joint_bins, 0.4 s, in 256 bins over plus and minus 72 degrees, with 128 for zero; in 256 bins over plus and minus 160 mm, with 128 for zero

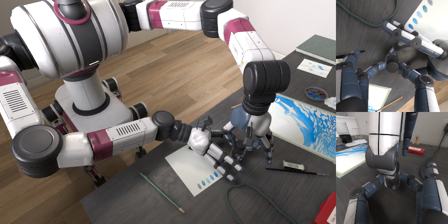R joints 112 8 79 87 -8 46 1, 786 173 769, 79 56 -23, 59 -80 9, 31, tips 0 -25 145, 23 84 143, 0 23 146, -23 87 141. L joints 136 23 79 61 101 88 -118, 795 178 801, 0 0 -100, -91 -42 0, 22, tips 0 22 144, 23 -77 145, 0 -18 146, -23 -79 145. Torso joints 21. Camera 943 -201 1296, -56 44 -70, 65 76 -4

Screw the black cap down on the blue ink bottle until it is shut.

128 128 128 128 128 128 128 31 128 128 128 128 128 128 128 128 128 128 128 128 128 128 128 128 128 128 122 15 128 128 128 128 128 128 128 128 128 128 128 128 128
